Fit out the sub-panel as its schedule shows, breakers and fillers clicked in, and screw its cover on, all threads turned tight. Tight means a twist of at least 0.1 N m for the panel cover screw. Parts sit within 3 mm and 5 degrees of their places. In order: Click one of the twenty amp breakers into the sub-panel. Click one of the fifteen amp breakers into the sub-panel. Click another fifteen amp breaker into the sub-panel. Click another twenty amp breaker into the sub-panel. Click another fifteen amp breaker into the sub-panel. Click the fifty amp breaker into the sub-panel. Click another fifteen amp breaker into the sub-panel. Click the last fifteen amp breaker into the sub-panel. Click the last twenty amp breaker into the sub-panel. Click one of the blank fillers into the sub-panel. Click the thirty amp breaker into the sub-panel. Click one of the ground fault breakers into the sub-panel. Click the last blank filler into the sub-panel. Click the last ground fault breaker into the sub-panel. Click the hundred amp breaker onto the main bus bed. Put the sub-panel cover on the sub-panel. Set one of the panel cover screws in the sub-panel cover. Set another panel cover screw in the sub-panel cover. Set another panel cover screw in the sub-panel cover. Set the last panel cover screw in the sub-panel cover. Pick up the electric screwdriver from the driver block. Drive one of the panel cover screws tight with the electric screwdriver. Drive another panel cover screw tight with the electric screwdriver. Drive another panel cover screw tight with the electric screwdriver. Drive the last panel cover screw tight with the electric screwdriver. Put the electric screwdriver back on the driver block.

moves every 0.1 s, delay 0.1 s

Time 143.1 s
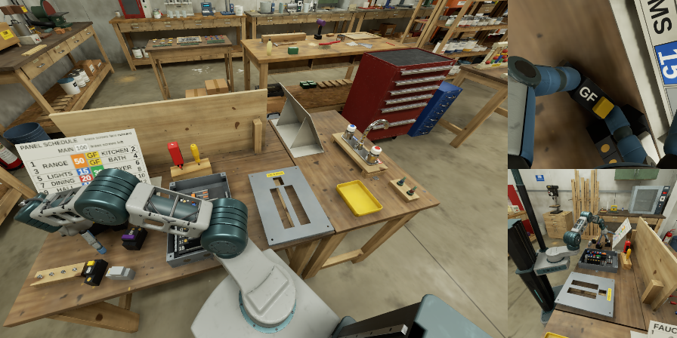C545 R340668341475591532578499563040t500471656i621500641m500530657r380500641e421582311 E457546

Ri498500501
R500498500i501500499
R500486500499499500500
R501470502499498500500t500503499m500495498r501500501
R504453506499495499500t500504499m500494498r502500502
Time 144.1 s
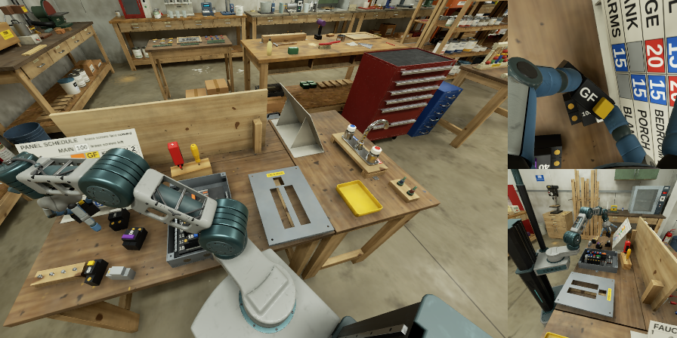C545 R344639347475594523562497579035t500472656i618500644m500527656r387500647e429570316 E457546

R526456522498468489500t500509496i494500504m500485494r503500502
R531463520499467489500t500510496i495500504
R537472515500466489500t500511496m500483493r501500500
R541479511501466489500i496500503m500482492r502500501
R546487507502466490500t500512495i498500501m500481491r504500502
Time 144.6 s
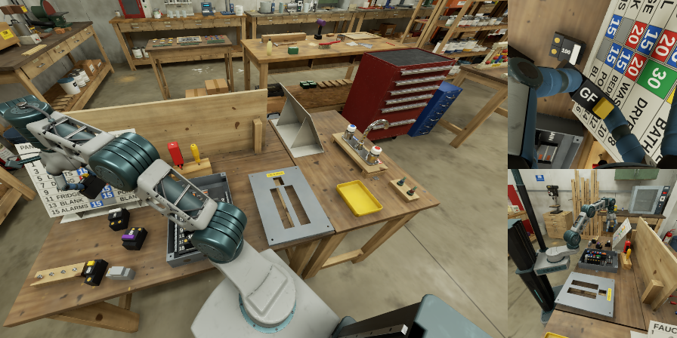C545 R357618356484598510514493599035t500473656i610500649m500527656r390500649e433565322 E457546

R549493503502466491500t500513494m500480490r505500503e521476482
R554499502503466491500t500514494i498500501m500478490r505500503e528476480
R556504499504466491500i496500502m500477489r504500502e535477481
R559509496504466492500t500515493i496500502m500476488r504500502e544478483
R562512495504466493500t500516493i495500502m500475487
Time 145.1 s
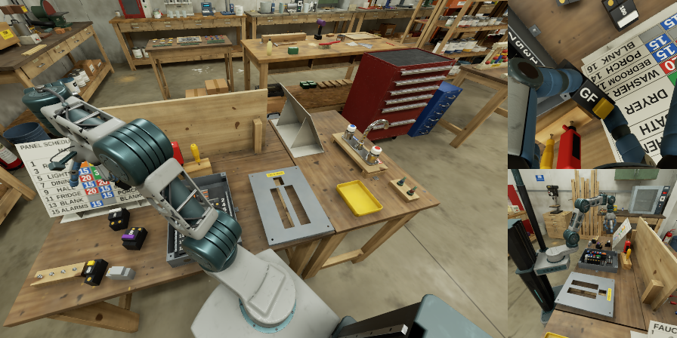C545 R384613359496600508447491585034t500473656i606500652m500526656r396500652e447553315 E457546

R562514495504466494500i495500502m500474487r503500502
R561515495504466495500t500517492i496500502m500473486r503500502
R561516496502466496500
R562517498500467497500i498500502r503500501
R561518503496467498500
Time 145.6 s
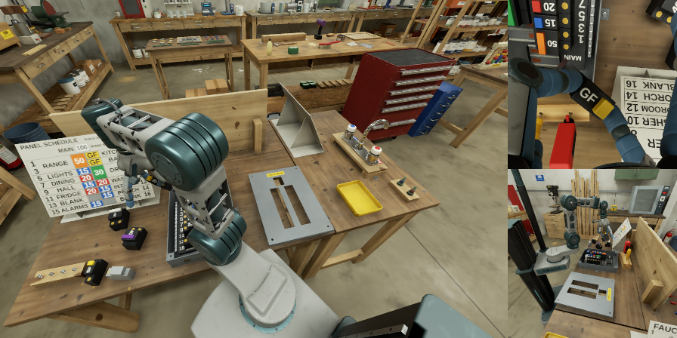C545 R416620356497599514407492537034t500473656i600500654m500526656r400500655e476546306 E457546

R558520507491468498500
R550521514483472497500
R540522520476478495500
R528525525472484493500
R519529526472489492500i501500499
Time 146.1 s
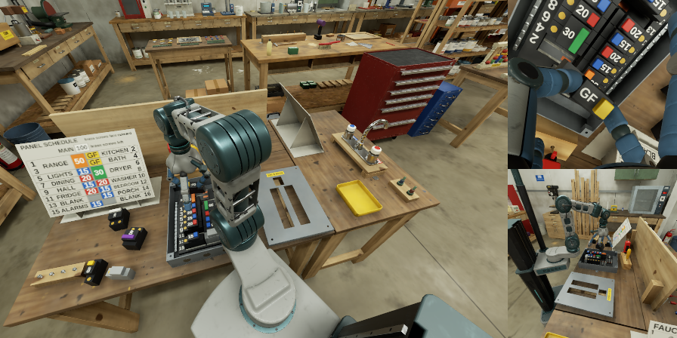C545 R444631361498599490401497485034t500474656i598500656m500526656r402500655e489546314 E457546

R512531519480494493500
R506529510489497496500
R503517502496499498500i498500500
hold
R499500500
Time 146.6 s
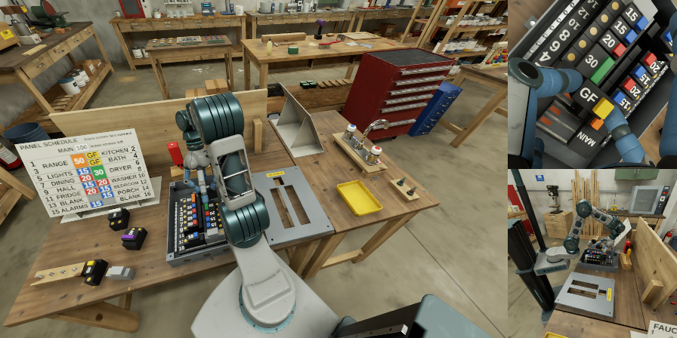C545 R450645368511591460403500474034t500474656i599500655m500526656r402500655e479552342 E457546

R499499500
hold
hold
R500510500
R500522500501500500500
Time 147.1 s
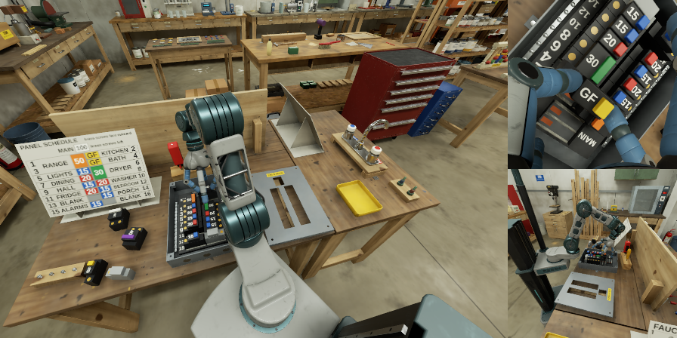C545 R450645368511591460403500474034t500474656i597500655m500526656r402500655e478552341 E457546

R500527500502500500500
R500527499503500500500
R500523499
R500520500
R499517500
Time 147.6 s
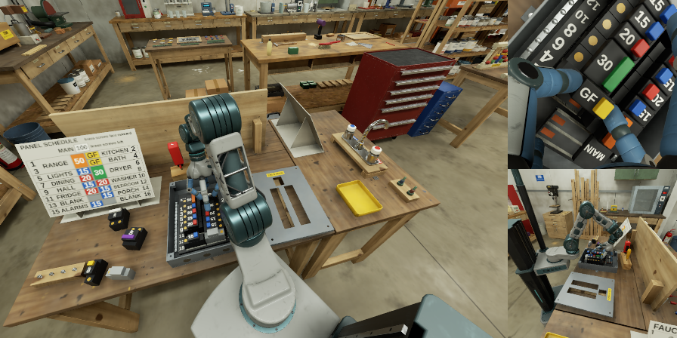C545 R450657368511592463403501474034t500474656i597500655m500526656r402500655e476554345 E457546

R499514500
R500508500
R500505500501500499500
hold
hold
